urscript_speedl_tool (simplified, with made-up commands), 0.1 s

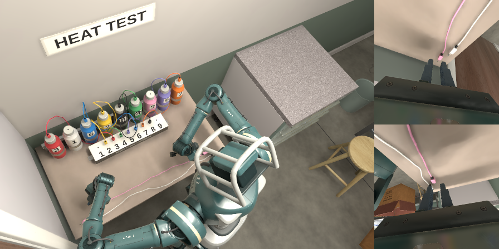R 272 1473 581, 53 80 27, -46 0 89, 19. L -227 1454 277, -33 89 -31, 70 1 -71, 19. Base. Camera 1545, 13 89 44, 99 -15 0

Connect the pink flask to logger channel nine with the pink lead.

right: speedl(in_tool([-0.003, -0.046, 0.082, -0.10, -0.25, -0.13]), a=5)
right: rq_move(212)
left: speedl(in_tool([-0.004, 0.058, 0.113, 0.11, -0.63, 0.18]), a=5)
left: rq_move(212)
set_base([0.000, 0.000, 0.00])
